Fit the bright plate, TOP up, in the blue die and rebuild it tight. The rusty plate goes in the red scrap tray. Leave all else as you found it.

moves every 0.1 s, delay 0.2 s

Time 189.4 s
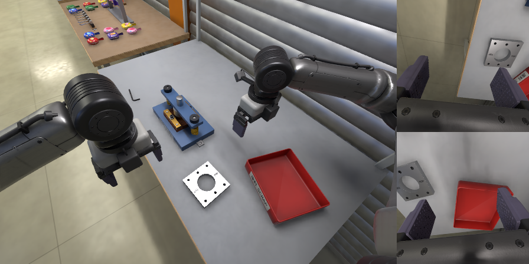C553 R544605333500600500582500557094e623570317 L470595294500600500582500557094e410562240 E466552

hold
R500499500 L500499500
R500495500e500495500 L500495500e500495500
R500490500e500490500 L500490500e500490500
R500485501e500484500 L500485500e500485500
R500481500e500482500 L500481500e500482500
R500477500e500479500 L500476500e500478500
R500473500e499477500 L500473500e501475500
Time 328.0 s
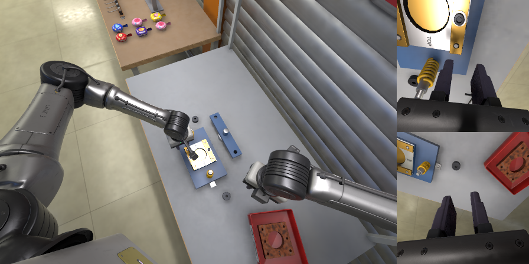C566 R546634264500600500584500446025e618580226 L485683316500600500408500461030e414601325 E533566

L462513549500504500500
L462513549500504500500
L462513549501504500500
L463513548501504500500e495497499
L466512545500504500500
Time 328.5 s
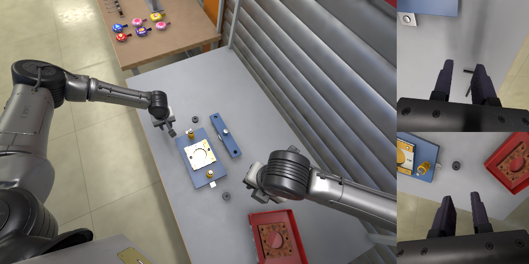C566 R546635264500600500584500446025e618580226 L465690341500600499405500468030e402596322 E533566

L471510540500504500500
L478508529501503500500
L485506518
L493503509
L499501503500501500500
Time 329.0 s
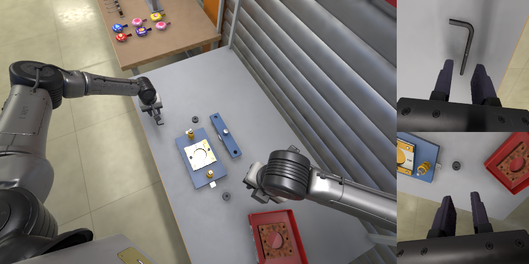C566 R546634264500600500584500446025e618580226 L450695361500600500404500474030e401597321 E533566

L501500500
hold
hold
L500506500500499500500
L500511500
L501514499
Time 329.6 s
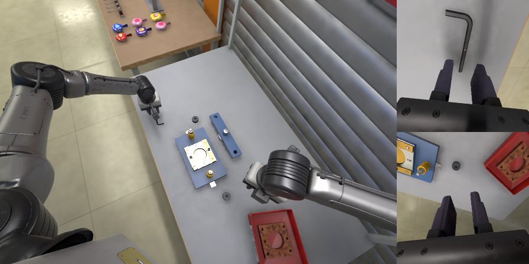C566 R546634264500600500584500446025e618580226 L449696362500600500403500474030e401597321 E533566

L500513500
L500512500
L500511500500500500470
L500507500
hold
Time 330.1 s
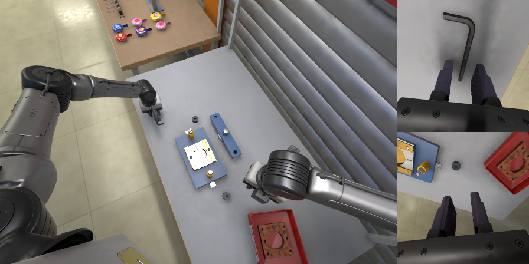C566 R546634264500600500584500446025e618580226 L449702362500600500404500474030e404601321 E533566

hold
hold
hold
hold
hold
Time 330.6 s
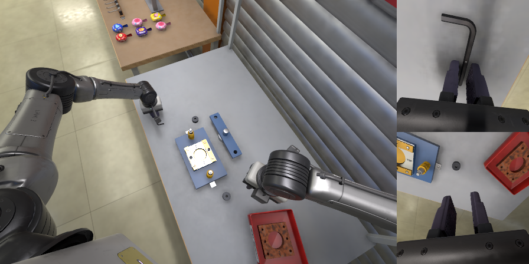C566 R546634264500600500584500446025e618580226 L449704362500600500404500474011e405602321 E533566

hold
R496500506502500503500 L500491500
R490499514505500508500 L501481499500499500500
R482498524509500514500 L506470495499497498500
R475497533512500520500 L513464486497495496500e484479499
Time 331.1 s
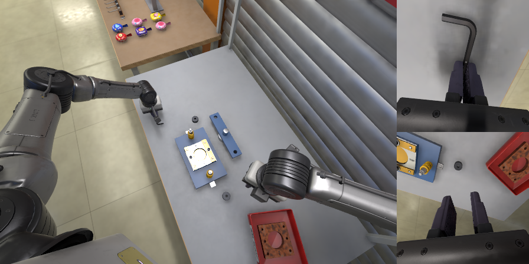C566 R545634266497600502584504446025e618580226 L449702362500600500404500474006e404602321 E533566

R469496541516500525500 L526464474494491492500e486481499
R465494547518500528500 L536466464491487489500
R467493544518500527500 L542468457489485488500
R472494538516501523500 L543467455488485488500
R480495528512501517500e492521501 L544467455486485488500
